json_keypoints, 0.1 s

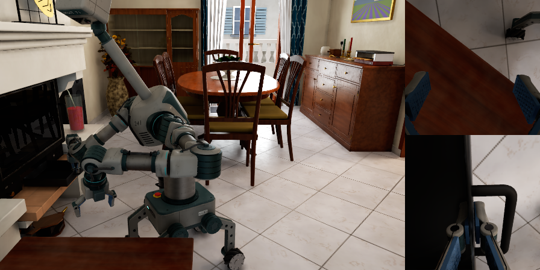R 434 -566 387, 2 -1 -100, -87 50 -2, 3. L 472 361 648, 3 -37 -93, -99 -10 1, 96. Base. Camera 593 1314 1194, -46 -83 -31, -88 48 0
{"right": {"points": [431.7, -564.5, 507.0, 443.6, -571.3, 387.3, 423.9, -560.1, 386.8]}, "left": {"points": [467.7, 405.6, 759.3, 414.0, 355.3, 648.2, 529.3, 367.4, 647.5]}, "base": [0.0, 0.0, 0.000]}

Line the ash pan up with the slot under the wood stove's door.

{"right": {"points": [458.8, -579.8, 507.4, 473.5, -588.1, 388.2, 456.1, -578.3, 387.1]}, "left": {"points": [467.3, 405.8, 759.4, 413.6, 355.7, 648.2, 529.0, 367.8, 647.5]}, "base": [0.2, 0.1, 0.000]}
